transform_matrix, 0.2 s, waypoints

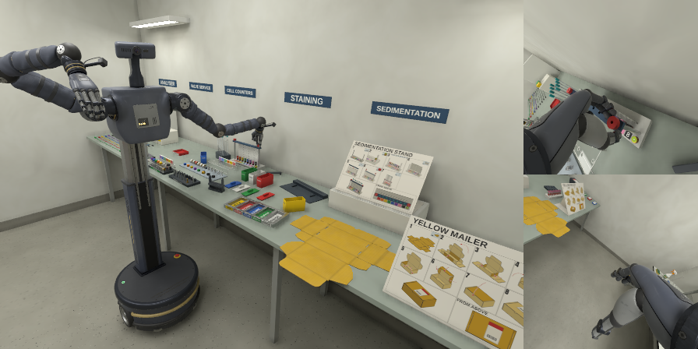R 425 -331 600, 0 0 -100, 100 0 0, 96, tips 15 -12 123, 21 106 124, 4 106 125, -13 107 122, -28 104 102. L 102 850 203, 0 1 -100, 84 -54 0, 29, tips 15 -25 125, 24 -69 125, 7 -69 126, -10 -40 66, -22 -38 59. Base. Camera 1573 -670 777, -64 68 -36, 72 69 2
right matrix: 0.000 1.000 0.000 0.425 1.000 0.000 0.000 -0.331 0.000 0.000 -1.000 0.600; gripper: 0.096; thumb: 0.015 -0.012 0.123; index: 0.021 0.106 0.124; middle: 0.004 0.106 0.125; ring: -0.013 0.107 0.122; little: -0.028 0.104 0.102
left matrix: 0.537 0.844 0.004 0.102 0.844 -0.537 0.008 0.850 0.009 -0.001 -1.000 0.203; gripper: 0.029; thumb: 0.015 -0.025 0.125; index: 0.024 -0.069 0.125; middle: 0.007 -0.069 0.126; ring: -0.010 -0.040 0.066; little: -0.022 -0.038 0.059
base: 0.000 0.000 0.000

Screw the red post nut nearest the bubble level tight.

right matrix: 0.000 1.000 0.000 0.425 1.000 0.000 -0.001 -0.331 -0.001 0.000 -1.000 0.600
left matrix: 0.366 0.931 0.002 0.100 0.931 -0.366 -0.004 0.849 -0.003 0.004 -1.000 0.201; thumb: 0.015 -0.024 0.125; little: -0.021 -0.038 0.059
